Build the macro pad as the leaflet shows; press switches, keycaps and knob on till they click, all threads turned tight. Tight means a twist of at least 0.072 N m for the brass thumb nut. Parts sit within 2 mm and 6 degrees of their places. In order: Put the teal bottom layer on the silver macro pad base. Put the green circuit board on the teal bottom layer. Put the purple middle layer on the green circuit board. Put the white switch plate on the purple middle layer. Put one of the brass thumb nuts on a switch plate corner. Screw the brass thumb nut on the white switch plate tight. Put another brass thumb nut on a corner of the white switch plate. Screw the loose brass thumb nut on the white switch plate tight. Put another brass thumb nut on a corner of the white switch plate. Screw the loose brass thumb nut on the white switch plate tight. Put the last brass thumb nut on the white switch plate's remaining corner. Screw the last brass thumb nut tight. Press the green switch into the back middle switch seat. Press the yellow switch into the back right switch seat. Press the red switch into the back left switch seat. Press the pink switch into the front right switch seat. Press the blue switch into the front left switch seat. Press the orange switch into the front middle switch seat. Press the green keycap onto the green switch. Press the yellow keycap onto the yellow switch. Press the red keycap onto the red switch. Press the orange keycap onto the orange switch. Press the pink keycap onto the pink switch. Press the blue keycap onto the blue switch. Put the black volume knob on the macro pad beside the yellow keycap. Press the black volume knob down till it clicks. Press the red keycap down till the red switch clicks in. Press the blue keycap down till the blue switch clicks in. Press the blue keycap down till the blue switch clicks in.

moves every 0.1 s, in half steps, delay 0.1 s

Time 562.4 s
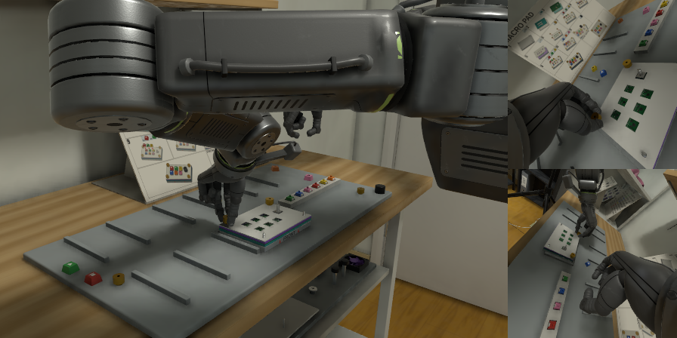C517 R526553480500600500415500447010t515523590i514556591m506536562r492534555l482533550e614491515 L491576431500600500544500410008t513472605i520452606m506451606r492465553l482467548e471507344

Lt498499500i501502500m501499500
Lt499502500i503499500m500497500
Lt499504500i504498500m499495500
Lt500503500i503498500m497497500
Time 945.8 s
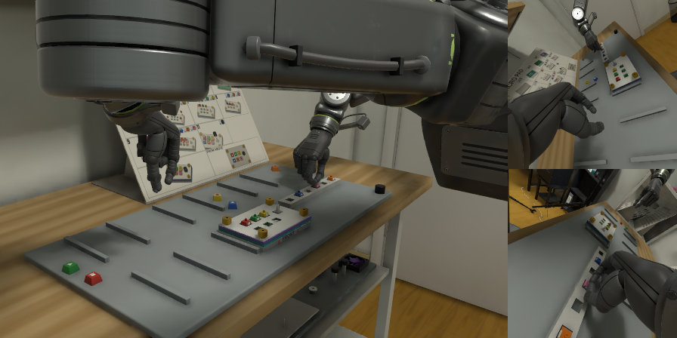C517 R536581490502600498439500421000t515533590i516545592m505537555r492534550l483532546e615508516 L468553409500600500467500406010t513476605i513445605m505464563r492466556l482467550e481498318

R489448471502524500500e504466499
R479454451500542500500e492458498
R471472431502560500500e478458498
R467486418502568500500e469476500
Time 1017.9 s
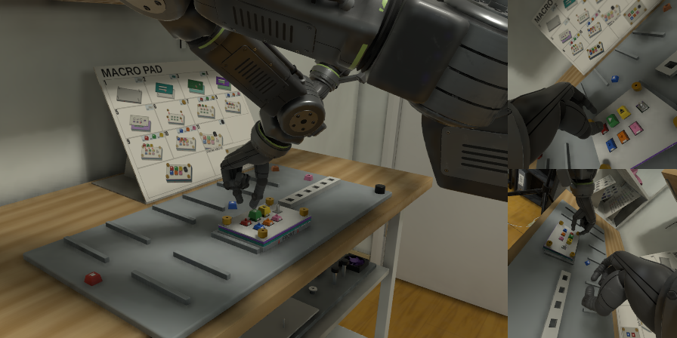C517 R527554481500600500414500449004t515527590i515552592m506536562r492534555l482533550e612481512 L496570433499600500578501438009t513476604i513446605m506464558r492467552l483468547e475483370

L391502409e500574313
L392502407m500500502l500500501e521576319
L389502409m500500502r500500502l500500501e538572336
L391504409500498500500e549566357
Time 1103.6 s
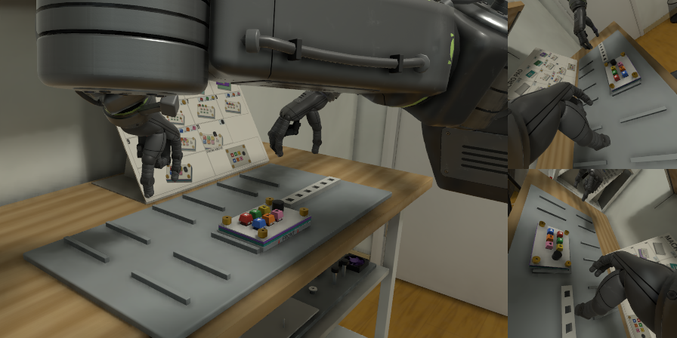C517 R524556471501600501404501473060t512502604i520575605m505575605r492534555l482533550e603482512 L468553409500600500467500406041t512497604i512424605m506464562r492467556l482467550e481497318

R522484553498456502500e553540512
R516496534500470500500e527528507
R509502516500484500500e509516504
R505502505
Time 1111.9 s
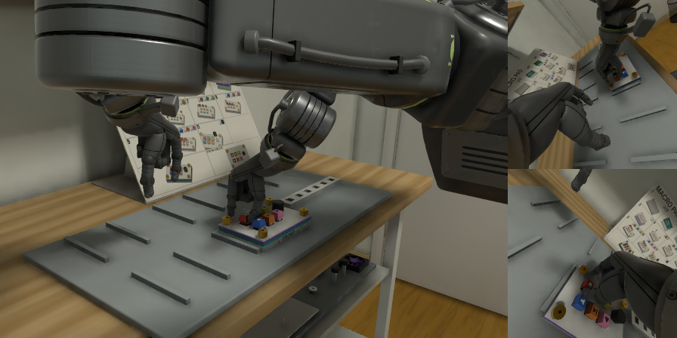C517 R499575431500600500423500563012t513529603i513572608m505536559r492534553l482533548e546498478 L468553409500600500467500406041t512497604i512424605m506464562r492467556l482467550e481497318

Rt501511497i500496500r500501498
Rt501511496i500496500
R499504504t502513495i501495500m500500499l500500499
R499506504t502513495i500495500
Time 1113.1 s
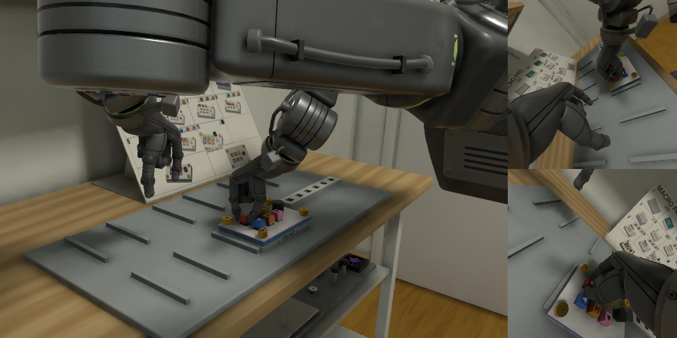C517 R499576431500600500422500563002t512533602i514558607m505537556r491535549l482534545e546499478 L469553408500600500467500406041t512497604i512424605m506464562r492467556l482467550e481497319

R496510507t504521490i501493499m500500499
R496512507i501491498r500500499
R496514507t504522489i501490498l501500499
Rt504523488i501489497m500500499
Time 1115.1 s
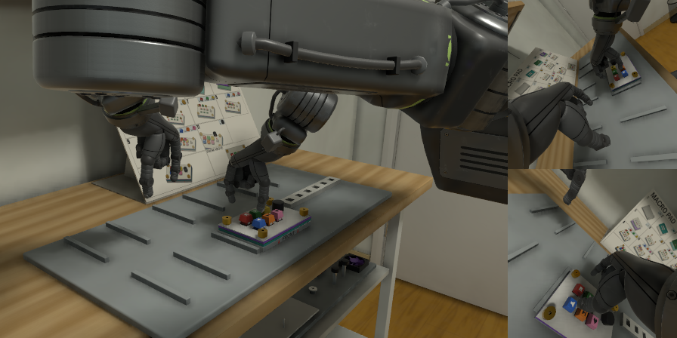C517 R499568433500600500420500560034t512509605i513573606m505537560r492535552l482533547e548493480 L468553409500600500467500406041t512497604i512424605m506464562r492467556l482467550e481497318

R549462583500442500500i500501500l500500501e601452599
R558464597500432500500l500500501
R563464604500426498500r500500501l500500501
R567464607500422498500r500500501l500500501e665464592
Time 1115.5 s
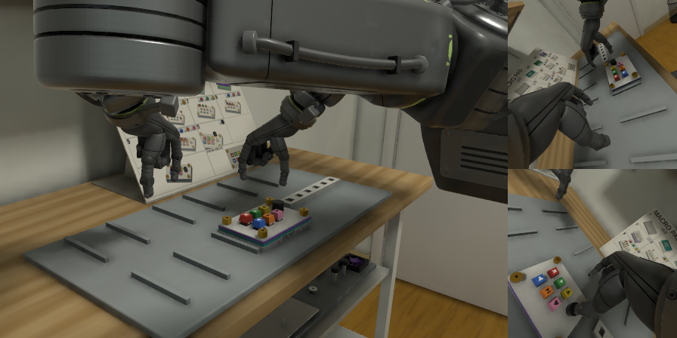C517 R507562447500600500405500530040t512503605i513576605m505537562r492534555l482533548e563484495 L468553409500600500467500406041t512497604i512424605m506464562r492467556l482467550e481497318

R567466607500422498500e669472574
R563466604498424500500l501500501e662488556
R560466599498428500500e648510543
R551468594498434502500e630534536
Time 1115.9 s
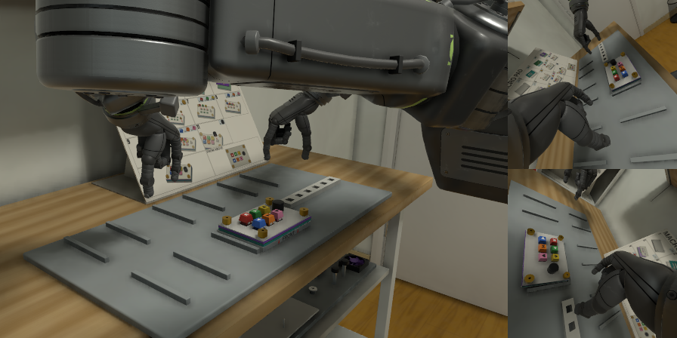C517 R518557465501600501401501485040t512503605i513576605m505537562r492534555l482533549e592479509 L468553409500600500467500406041t512497604i512424605m506464562r492467556l482467550e481497318

R545474582498442502500e603548526
R536486564498454502500
R526498544500468500500
R516504523500482498500
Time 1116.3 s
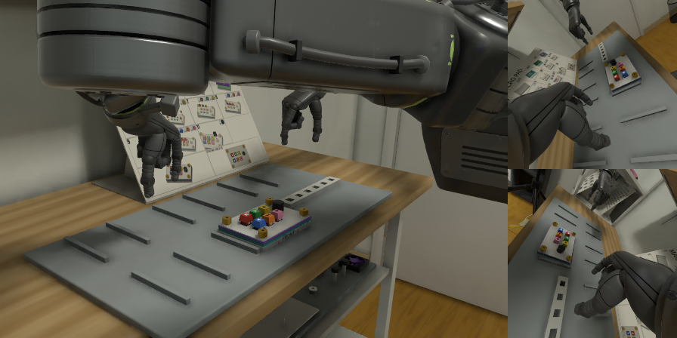C517 R526553479500600500411500454040t512503605i513576605m505537562r492534556l482533550e612486514 L468553409500600500467500406041t512497604i512424605m506464562r492467556l482467550e481497318

R508504510500492498500
hold
hold
hold
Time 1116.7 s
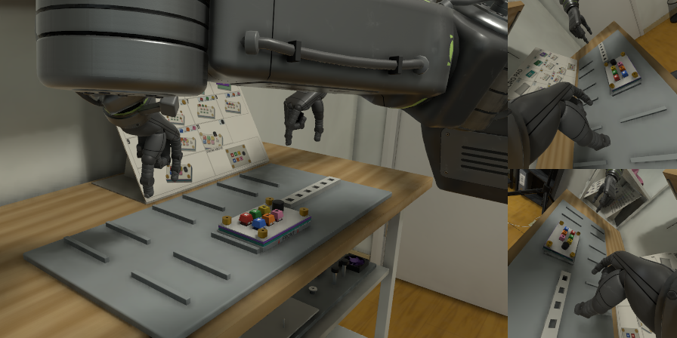C517 R527553481500600500414500449040t512503605i513576605m505537562r492534556l482533550e614488514 L468553409500600500467500406041t512497604i512424605m506464562r492467556l482467550e481497318

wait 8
R500498498
hold
hold
R502500498
hold
hold
R496502489500508500500t500503500i500495500
R489506475500516500500e476490497
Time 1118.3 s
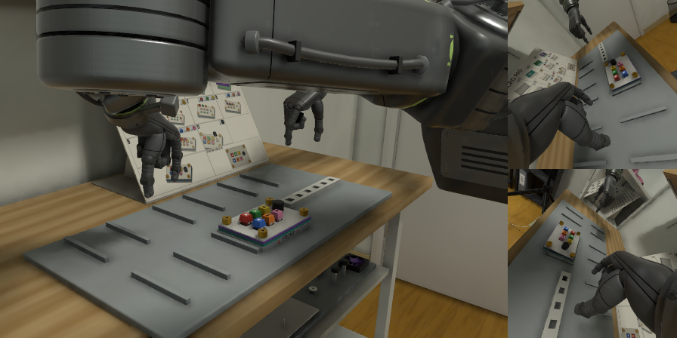C517 R527553480500600500414500449040t512503605i513576605m505537562r492534556l482533550e614488514 L468553409500600500467500406041t512497604i512424605m506464562r492467556l482467550e481497318

R478512457500530500500t500503500e456488495
R467518439500544500500t500503500i500495500e434486493
R457524418500558500500t500503500i500495500
R448528402502568502500t500503500i500495500
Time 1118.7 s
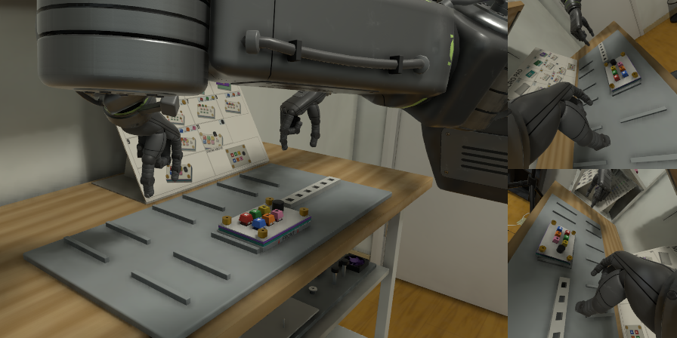C517 R523555475501600500407501462034t512506605i513570605m505537562r492534556l482533550e608486514 L468553409500600500467500406041t512497604i512424605m506464562r492467556l482467550e481497318

R442530393501574504500t500503500i500495500
R438530390501578506500t500503500i500495500
R438530390499578506500t500504500i500495500e329530426
R440530390499578504500t500504500i500495500e327514397
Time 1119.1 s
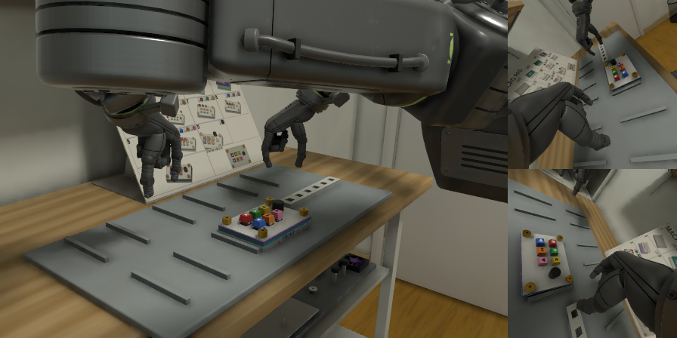C517 R514561458502600501400502503028t512510605i513564606m505537562r492534556l482533550e585490509 L468553409500600500467500406041t512497604i512424605m506464562r492467556l482467550e481497318

R445528395499574504500t500504500i500495500e340494373
R451526405502566502500t500505500i500495500e365484368
R460524423502554502500t500505500i500494500e398496384
R471520441502542502500t500505500i500494500
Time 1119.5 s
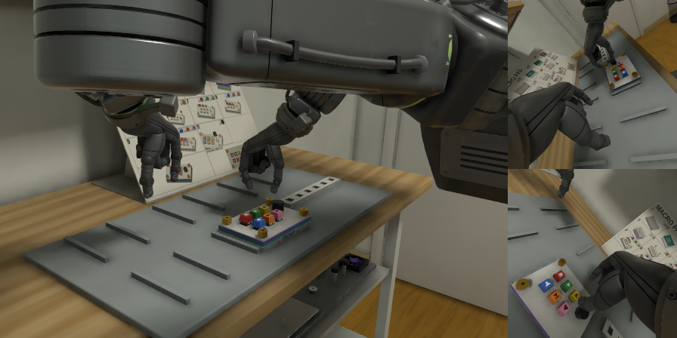C517 R503566440501600500411501545020t513515605i513558606m505537562r492534556l482533550e557490491 L468554409500600500467500406041t512497604i512424605m506464562r492467556l482467550e481497318

R483520464500528502500t500505500i500494500
R492518480500516502500t500505500i500494500
R498512491t500506500i500494500
Rt500506500i501494500
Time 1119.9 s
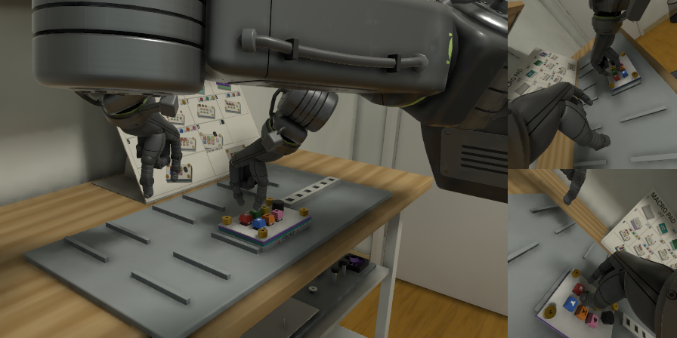C517 R499570432500600500422500562011t513520605i513551606m505537562r492534556l482533550e548493479 L468553409500600500467500406041t512497604i512424605m506464562r492467556l482467550e481497318

Rt500506500i501494500
Rt500506500i501494499
R502500500t500506500
Rt500506499
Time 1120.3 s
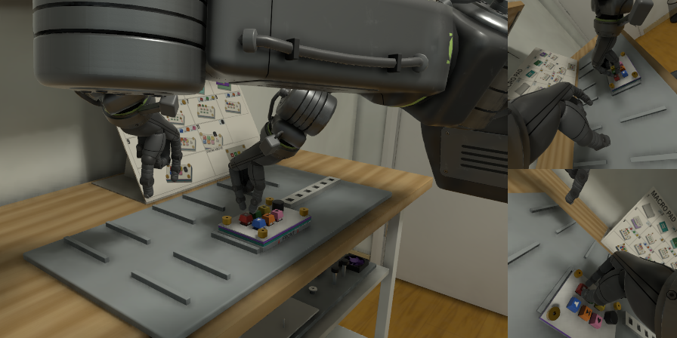C517 R499571432500600500422500563001t513527605i514544606m505537562r492534556l482533550e547493478 L468553409500600500467500406041t512497604i512424605m506464562r492467556l482467550e481497318

Rt500506500
Rt500506500
hold
Rt501509497i502491497r500500499
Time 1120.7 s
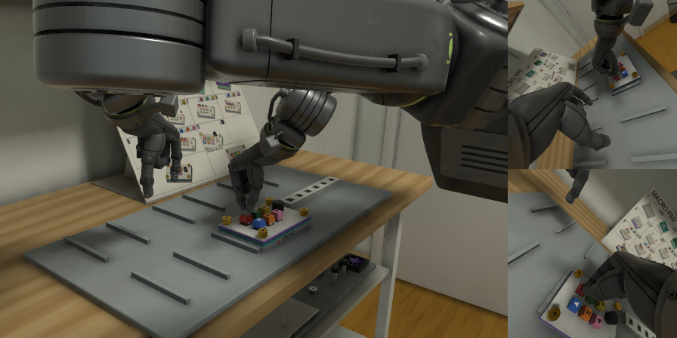C517 R498571432500600500422500563000t513533605i514543605m505537562r492534556l482533550e547493478 L468553409500600500467500406041t512497604i512424605m506464562r492467556l482467550e481497318

Rt500506498i501494498m500500497r500500497l500500498
hold
Rl500500498
Rm500500498r500501498l500500498
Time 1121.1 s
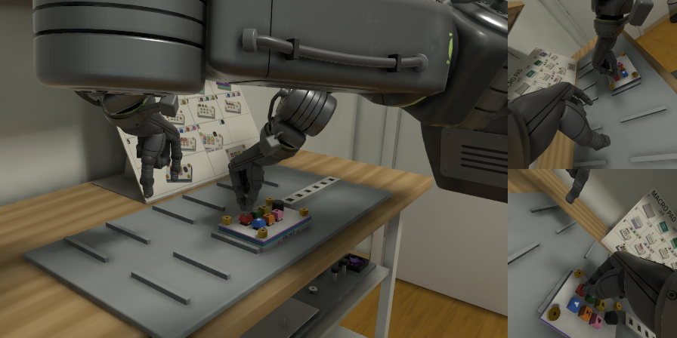C517 R498571432500600500422500563000t512534605i515543605m505537560r492534553l482533548e547493478 L468553409500600500467500406041t512497604i512424605m506464562r492467556l482467550e481497318

Rt501505498
hold
Rm500500499
Rr500500499
Ri501496498
hold
R504500501500502500500t501504498
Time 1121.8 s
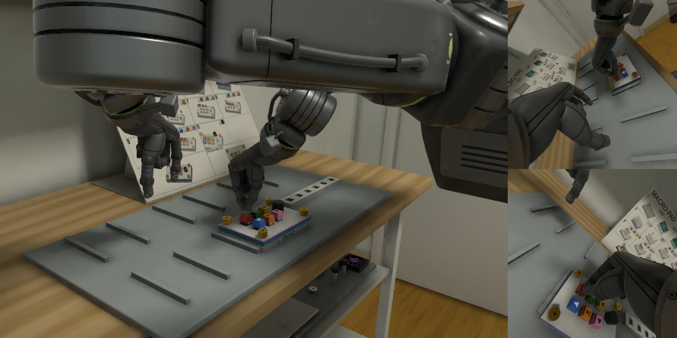C517 R498571432500600500422500563000t512534605i515543605m505537557r492534551l482533546e547493478 L468553409500600500467500406041t512497604i512424605m506464562r492467556l482467550e481497318

R504506501t500504498
R502510500i500496499
R502512500
R502512500
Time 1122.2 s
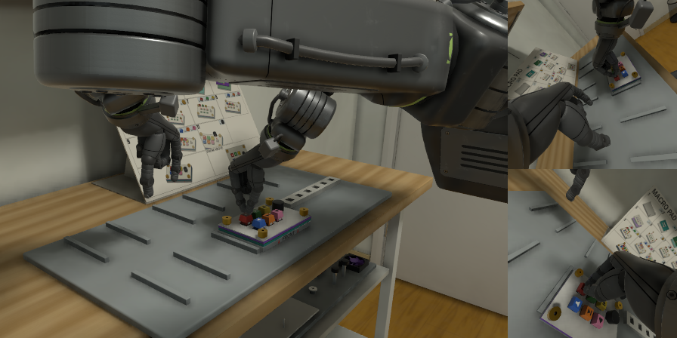C517 R499572432500600500423500564000t512534604i515543605m505537557r492534551l482533546e547494478 L468553409500600500467500406041t512497604i512424605m506464562r492467556l482467550e481497318

R502512500e498516500
R504516501e499522504
R504518501t501508497i501493497
R504518501i501493497m500500501r500500501
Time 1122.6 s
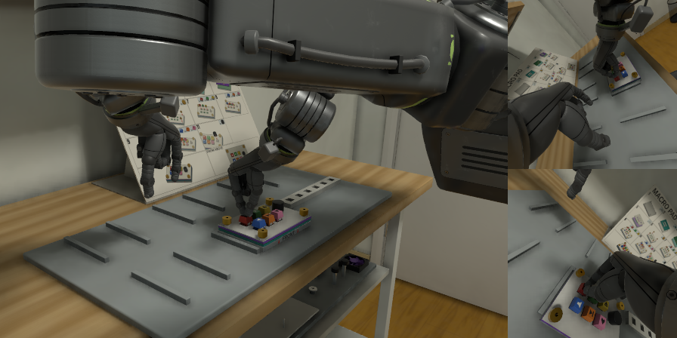C517 R498573432499600500423499564000t512533604i514542605m505537557r492534551l482533546e547496478 L468553409500600500467500406041t512497604i512424605m506464562r492467556l482467550e481497318

R504520501500500498500l500500501
Rt501509498
Rt502510497i502492497m500500501r500500501
R502500500500500500500t502512497i502491497
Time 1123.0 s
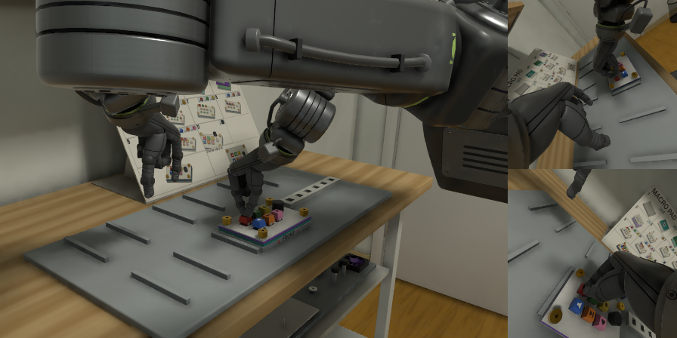C517 R498573432499600500423499564000t512532604i514541604m505537558r492534552l482533547e547497479 L468553408500600500467500406041t512497604i512424605m506464562r492467556l482467550e481497319

Rt502513496i502490496
Rt501514495i501488495
Rt501516494i500488494m500500499r500500499
Rt503517494i500488494l501500499
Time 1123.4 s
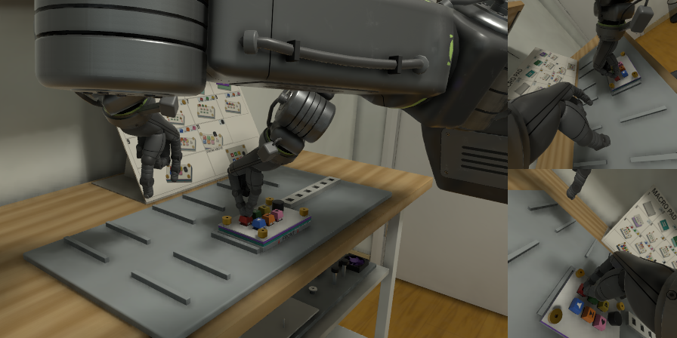C517 R498573432499600500423499564000t511533605i516539604m505537559r492534552l482533547e547497479 L468554409500600500467500406041t512497604i512424605m506464562r492467556l482467550e481497319

R502500502t503518493i501487493
Rt503514495i501491496
Rt502497500i498509502m500500502r500500501l500500501
Rt502477501i498526503m500500504r500500503
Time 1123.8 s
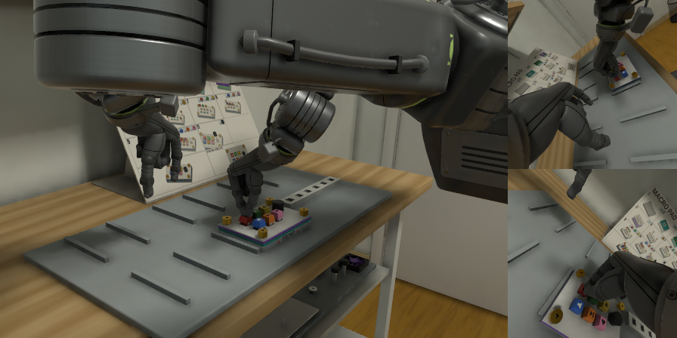C517 R498573432499600500423499564000t511533605i515539604m505537558r492534551l482533546e547497479 L468553409500600500467500406041t512497604i512424605m506464562r492467556l482467550e481497318

Rt502471500i497535501m500500504
Rt501472499i499531499l500500501
Rt500481498i499516498r500500502l500500501
Rt500481498i500505499l500500501
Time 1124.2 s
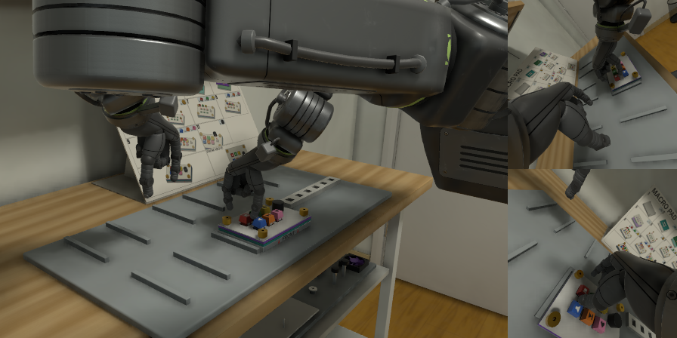C517 R497573433499600500423499564027t513516605i512573606m505537562r492534554l482533548e547497479 L468554409500600500467500406041t512497604i512424605m506464562r492467556l482467550e481497318

Rt500480498l500500501
Rt500478498l500500501
Rt500477498l500500501
Rt499476498
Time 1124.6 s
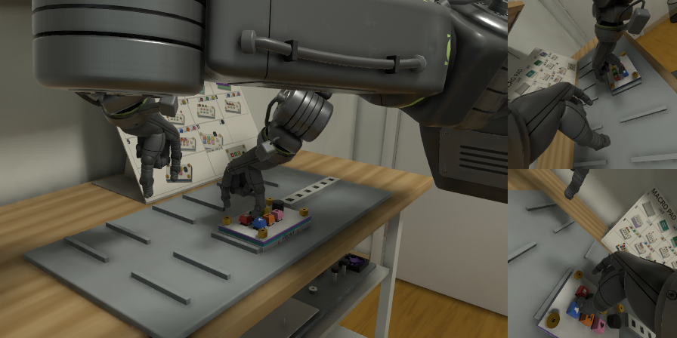C517 R497573433499600500423499564031t513512604i512575605m505537562r492534556l482533549e547496479 L468553409500600500467500406041t512497604i512424605m506464562r492467556l482467550e481497318

Rt499475497
Rt499474497
Rt499473496 L504498499
hold
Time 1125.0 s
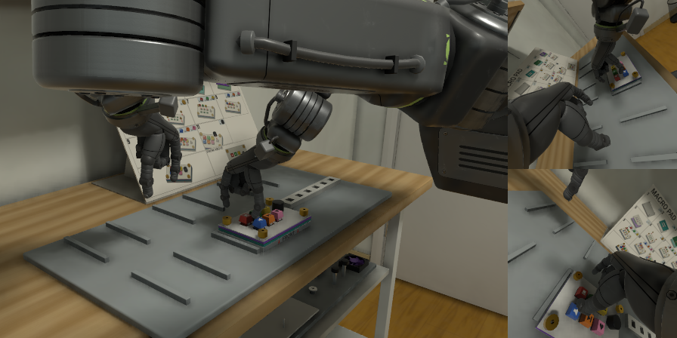C517 R497572433499600500423499564033t513510605i512575605m505537562r492534556l482533549e547496479 L468554409500600500467500406041t512497604i512424605m506464562r492467556l482467550e481497318

Rt500474495
R510498492t500476495
R512486492t500478495e500488498
R516472501500492500500t500481496e509462504
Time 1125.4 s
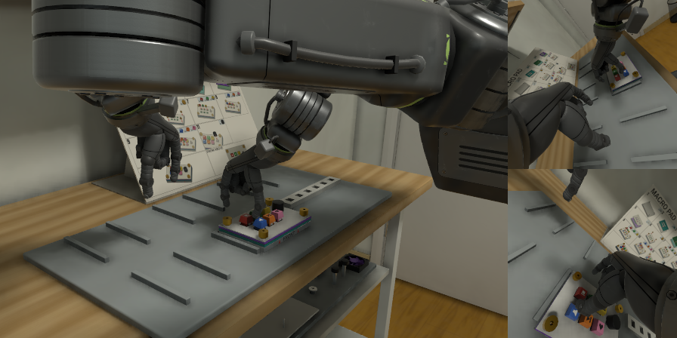C517 R497572433499600500423499564039t514504604i512575605m505537562r492534556l482533549e547496479 L468554409500600500467500406041t512497604i512424605m506464562r492467556l482467550e481497318

R518460522500482500500t499502501e526428515
R527458548500466500500t499512503e551416543
R541460573500450500500t499512503
R554462590500438500500e614466614
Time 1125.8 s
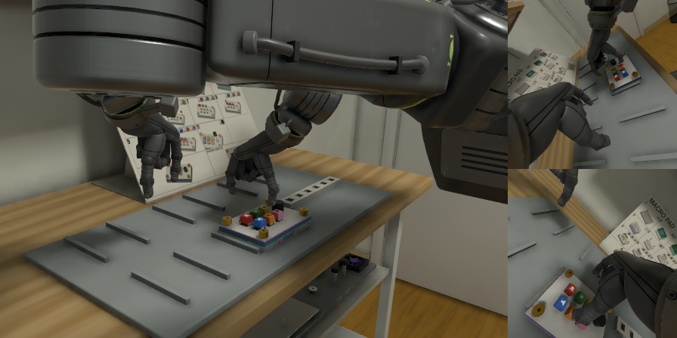C517 R501566437499600500416499554045t513498603i512575605m505537562r492534556l482533549e551487481 L468554408500600500467500406041t512497604i512424605m506464562r492467556l482467550e481497318

R562464602500430498500e642480626
R567466607500424498500e661482613
R567466607502422498500
R565468603500424500500e664480567
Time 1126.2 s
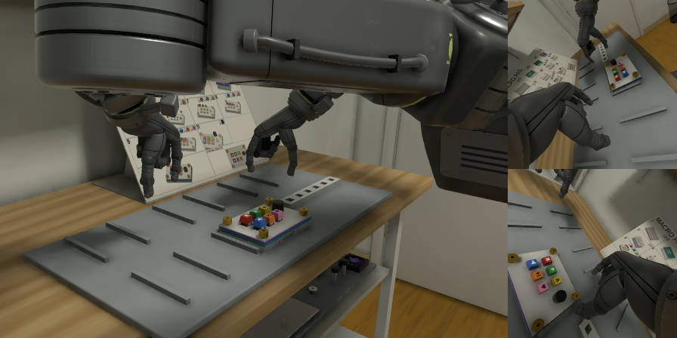C517 R511560454499600500401499515040t512503604i512575605m505537562r492534556l482533549e573481501 L468553409500600500467500406041t512497604i512424605m506464562r492467556l482467550e481497318

R562468598500428500500e654490548
R557468595500432500500e636506535
R550470589500438500500e617530529
R542476578500446502500e597554527
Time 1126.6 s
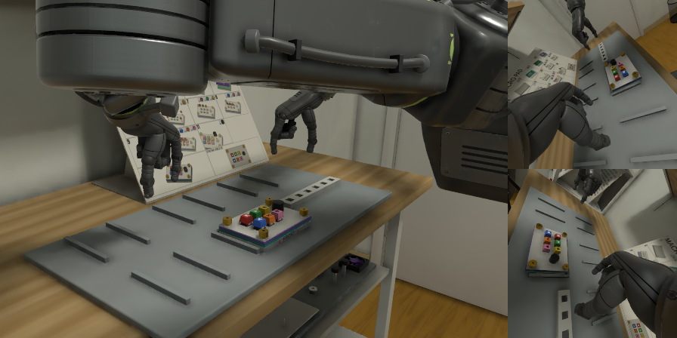C517 R521555471500600501404500472040t512503604i512575605m505537562r492534556l482533549e600479510 L468554409500600500467500406041t512497604i512424605m506464562r492467556l482467550e481497318

R532490557498458502500e565558521
R523502537498472500500e538548514
R513506519
hold
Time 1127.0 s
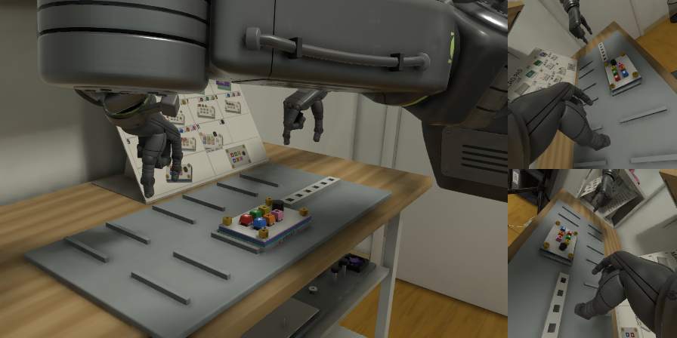C517 R526553480499600500413499451040t512503604i512575605m505537562r492534556l482533549e614487514 L468554409500600500467500406041t512497604i512424605m506464562r492467556l482467550e481497318

hold
hold
hold
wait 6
R498502487500506500500t500504500i500495500
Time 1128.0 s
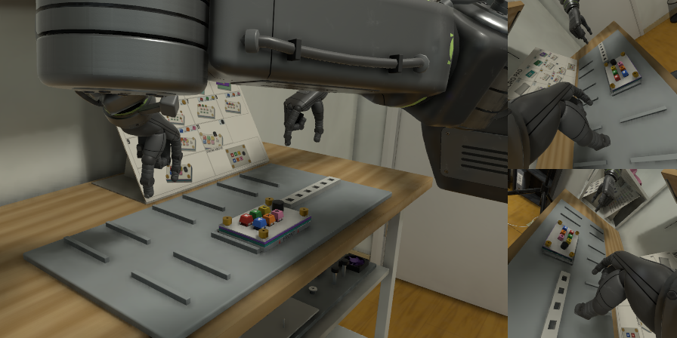C517 R527554481499600500414499450040t512503604i512575605m505537562r492534556l482533549e614489514 L468553409500600500467500406041t512497604i512424605m506464562r492467556l482467550e481497318

R493506474500516500500t500505500i500494500e478492498
R483512452500530500500t500505500e458490496
R475518432500544500500t500504500i500495500e434492493
R465524410500556500500t500504500i500495500
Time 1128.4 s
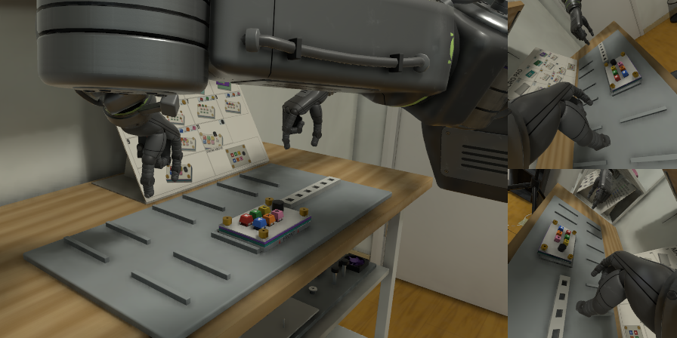C517 R525555476500600500408500460033t512508604i512570605m505537562r492534556l482533549e612487514 L468553409500600500467500406041t512497604i512424605m506464562r492467556l482467550e481497318

R460528394500566500500t500504500i500495500
R453528385500572502500t500505500i500495500
R450528380499576504500i500495500e330538450
R450528380499576506500t500504500i500495500e320526422
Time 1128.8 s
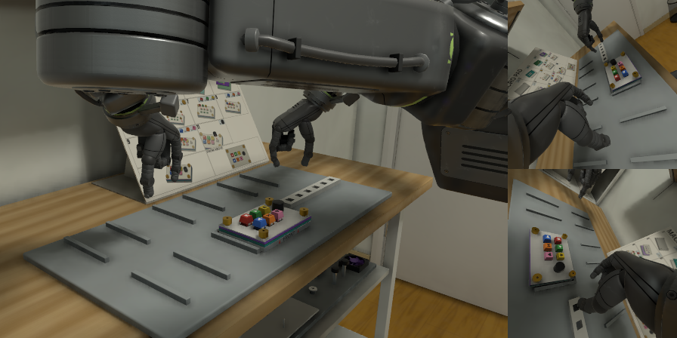C517 R518560458502600501400502497025t512513604i512564605m505537562r492534556l482533549e593489512 L468554409500600500467500406041t512497604i512424605m506464562r492467556l482467550e481497318

R452528381499576504500t500504500i500495500e318502389
R457526388499572504500t500504500i500495500e334486368
R461526397502566502500t500504500i500495500e359482358
R470522415502554502500t500504500i500495500e395484371
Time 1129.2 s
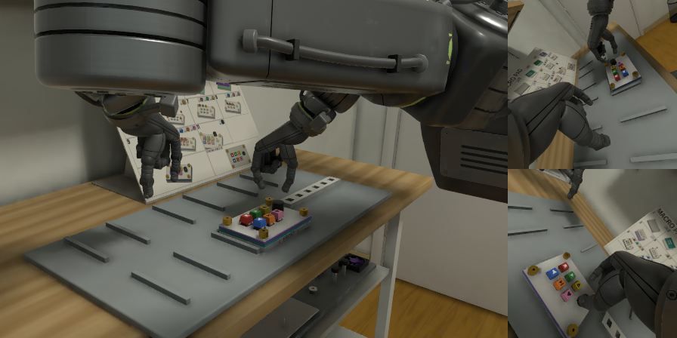C517 R509565439500600499408501540018t512517604i512558605m505537562r492534556l482533549e562491496 L468554409500600500467500406041t512497604i512424605m506464562r492467556l482467550e481497318

R478520435502542502500i500495500e428496400
R488518457500528502500t500503500i500495500e456508434
R494518476500516500500t500504500i500495500e474510458
R498512489i501495500
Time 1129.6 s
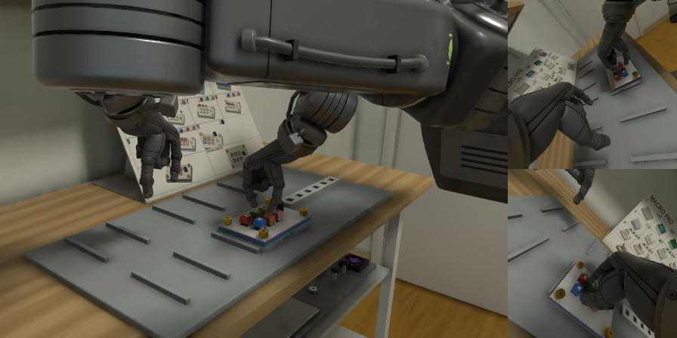C517 R505569428500600500420500560011t513521604i513553605m505537562r492534556l482533549e547490477 L468553409500600500467500406041t512497604i512424605m506464562r492467556l482467550e481497318

R501506496500502500500t500504500i501495500
Rt500504500i501495500
Rt500504500i500495500
Rt500504500i500495499
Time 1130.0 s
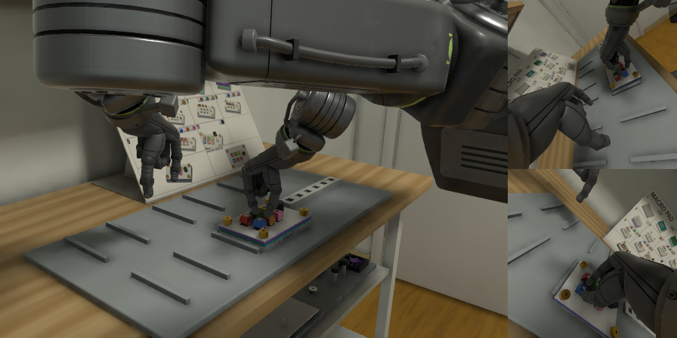C517 R504571427500600500422500562004t513525604i514547606m505537562r492534556l482533549e546490475 L468554409500600500467500406041t512497604i512424605m506464562r492467556l482467550e481497318

Rt500504500i500496499
Rt500504500
Rt500504500
Rt500504500i500499500
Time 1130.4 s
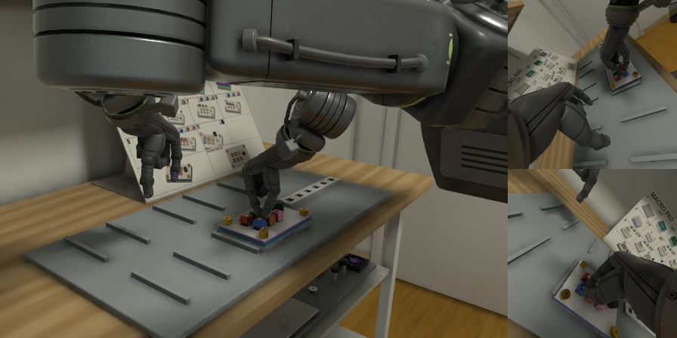C517 R504571427500600500421500562000t513530604i514543605m505537562r492534556l482533549e546490475 L468554409500600500467500406041t512497604i512424605m506464562r492467556l482467550e481497318

Rt500504500
Rt500504500
Rt500505500
Rt500505499i501496499
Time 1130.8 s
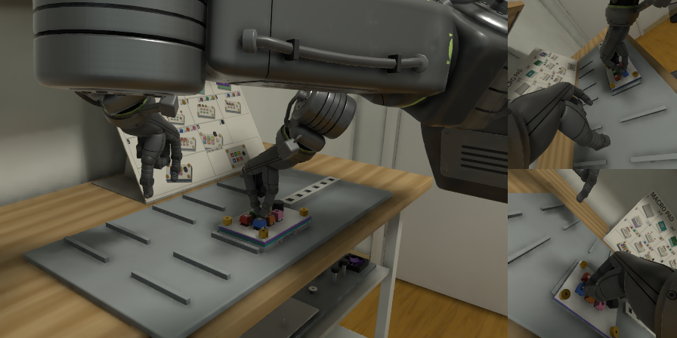C517 R504571427500600500421500562000t513533605i514543605m505537562r492534556l482533549e546490475 L468554409500600500467500406041t512497604i512424605m506464562r492467556l482467550e481497318

Rt500507497i501492497m500500497r500500497l501500498
Rt500505498i501493498
Ri501494498
Rm500500498r500500498l500500498
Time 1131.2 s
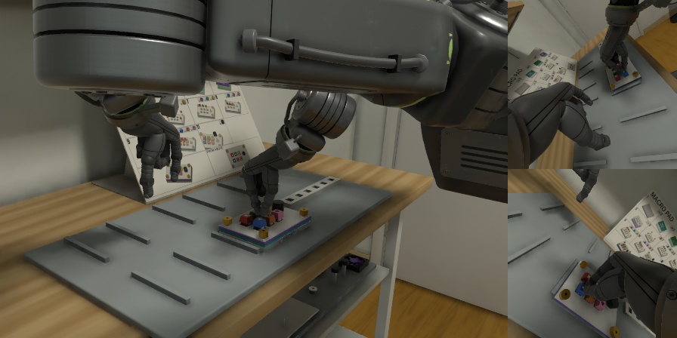C517 R504571427500600500421500562000t512534604i514542605m505537560r492534553l482533548e546490475 L468554409500600500467500406041t512497604i512424605m506464562r492467556l482467550e481497318

Rm500500498
R502502500i501496498r500501498
R500506500
R500510500500502502500t501505498i501498499
R502512500t501504499i500501500m500500501r500500501l500500501
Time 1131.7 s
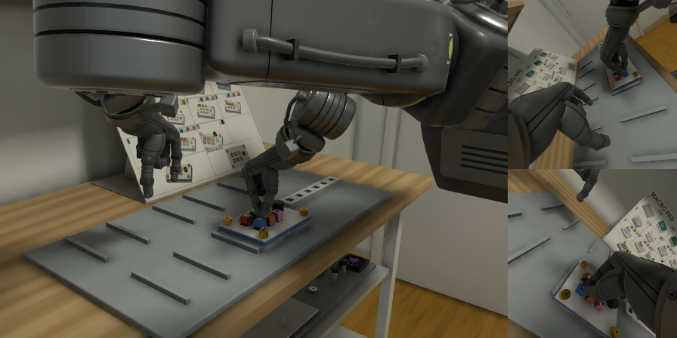C517 R504571427500600500421500562000t512533605i515541605m505537558r492535551l482533546e546491475 L468554409500600500467500406041t512497604i512424605m506464562r492467556l482467550e481497318

R502512500m500500502r500499502l500500502
R504512501m500500503r500499503
R504514501t500507498i500498499l500500502
R504518501t501511496i501493497
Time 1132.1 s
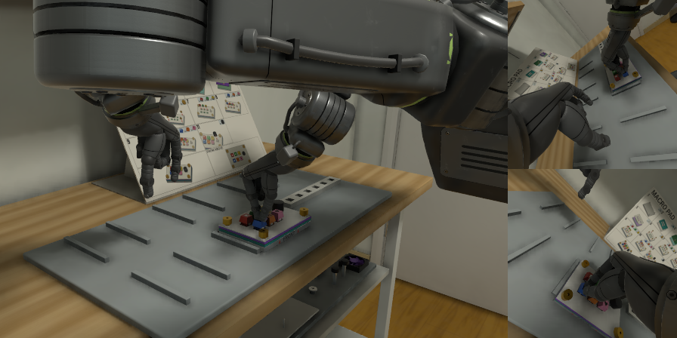C517 R504573427499600500422499563000t512532605i515541605m505537559r492534553l482533548e545492475 L468553409500600500467500406041t512497604i512424605m506464562r492467556l482467550e481497318

R504520503t502516494i502489495m500500499r499500499l500500499
Rt502517494i502488495m500500498
Rt503519494i503486494r500500498
R502500500t502517494i502489495m500500498r500501498l500500499
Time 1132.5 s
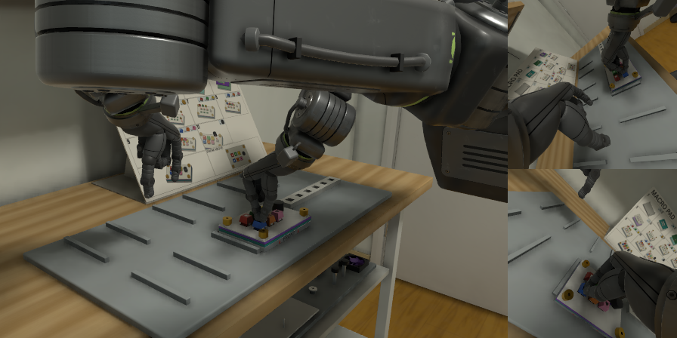C517 R504573427498600500422499563000t512533605i515539604m505537559r491534553l482533548e545493475 L468553408500600500467500406041t512497604i512424605m506464562r492467556l482467550e481497319

Rt502510498i501496499
Rt501504499i499503501m500500501r500500501l501500501
Ri499503501m500500503r500499503l501500502
hold
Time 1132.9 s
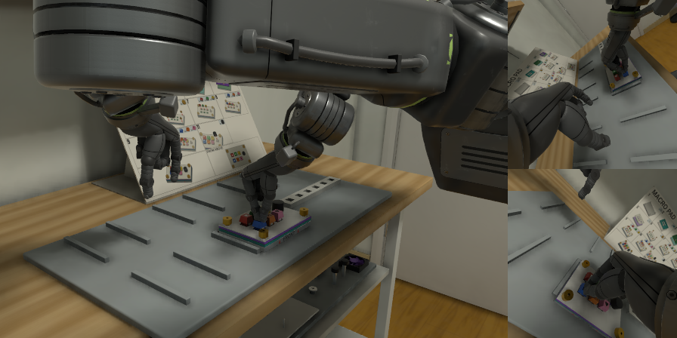C517 R504573427499600500422499563000t511533605i515540605m505537558r492535552l482533547e545493475 L468554409500600500467500406041t512497604i512424605m506464562r492467556l482467550e481497319

Rt503520492i503485493r500500501
R502498500t504525489i504479489m500500499r500501498l500500499
Rt507538477i508465474m500500497r500500498l500500498
Ri508467475r500500498
